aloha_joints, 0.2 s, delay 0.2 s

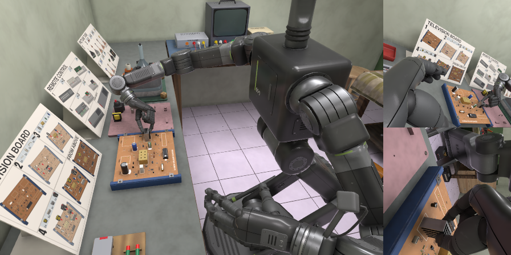R joints 73 33 -77 52 121 -107 -172, 485 -190 60, 2 66 -75, -100 1 -1, 6, tips 15 31 125, 16 60 126, 6 44 65, -10 42 58, -22 41 53. L joints -22 37 61 122 121 -78 29, 277 351 281, 9 -96 -27, -99 -8 -7, 96, tips 15 12 123, 21 -106 124, 4 -106 125, -13 -107 122, -28 -104 102. Torso joints 265. Base. Camera 414 658 685, -11 -79 -60, -99 15 -1
[-0.386, 0.640, 1.059, 2.131, 2.120, -1.365, 0.498, 1.00, 0.015, 0.012, 0.123, 0.021, -0.106, 0.124, 0.004, -0.106, 0.125, -0.013, -0.107, 0.122, -0.028, -0.104, 0.102, 1.269, 0.570, -1.341, 0.903, 2.117, -1.860, -3.009, 0.06, 0.015, 0.031, 0.125, 0.016, 0.060, 0.126, 0.006, 0.044, 0.065, -0.010, 0.042, 0.058, -0.022, 0.041, 0.053, 0.265, 0.000, 0.000, 0.000]

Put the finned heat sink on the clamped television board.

[-0.386, 0.640, 1.060, 2.131, 2.120, -1.365, 0.499, 1.00, 0.015, 0.012, 0.123, 0.021, -0.106, 0.124, 0.004, -0.106, 0.125, -0.013, -0.107, 0.122, -0.028, -0.104, 0.102, 1.272, 0.571, -1.340, 0.904, 2.118, -1.862, -3.007, 0.09, 0.014, 0.028, 0.125, 0.015, 0.062, 0.126, 0.006, 0.044, 0.066, -0.010, 0.042, 0.058, -0.021, 0.041, 0.053, 0.265, 0.000, 0.000, 0.000]
